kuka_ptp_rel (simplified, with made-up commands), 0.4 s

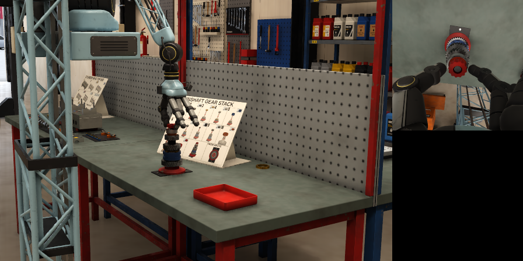R joints -67 58 -31 123 84 26 44, 451 321 204, 0 0 -100, 21 -98 0, 44, tips 0 -35 175, 30 124 157, 0 32 178, -30 122 160. Torso joints 871. Camera -356 -1657 544, 41 89 -17, 91 -42 1

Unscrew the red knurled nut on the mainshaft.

PTP_REL {A1 -1.78, A2 1.00, A3 -1.84, A4 -0.07, A5 0.94, A6 1.61, A7 35.96}
GRIP(43.6)
SET_middle({middle_x 0.0, middle_y -0.9, middle_z 0.0})
